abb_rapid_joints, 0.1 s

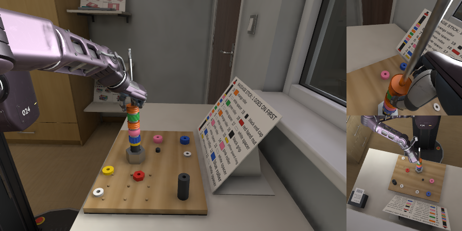R joints 128 47 -123 128 81 -35 76, 433 -37 226, -13 37 -92, 94 33 0, 26, tips 12 13 104, 12 65 106, 6 37 53, -9 36 47, -18 35 43. Torso joints 535. Base. Camera 450 -653 472, 17 90 -41, 98 -17 2
MoveAbsJ [128.4,47.1,-123.5,127.9,80.7,-35.4,76.1], vmax, fine, tool0;
g_MoveTo 25.7;
Set_thumb [12.1,13.1,104.2];
Set_index [12.2,65.5,105.7];
Set_middle [5.6,37.4,52.6];
Set_ring [-8.6,35.9,46.9];
Set_little [-18.4,35.5,42.9];
Set_torso [535.1];
Set_base [0.0,0.0,0.0];

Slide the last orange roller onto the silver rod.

MoveAbsJ [128.5,47.1,-123.5,127.9,80.9,-35.4,76.0], vmax, fine, tool0;
g_MoveTo 32.1;
Set_thumb [12.1,9.1,104.2];
Set_index [12.2,70.5,105.7];
Set_middle [5.5,35.4,58.6];
Set_ring [-8.6,34.9,49.9];
Set_little [-18.4,34.5,44.9];
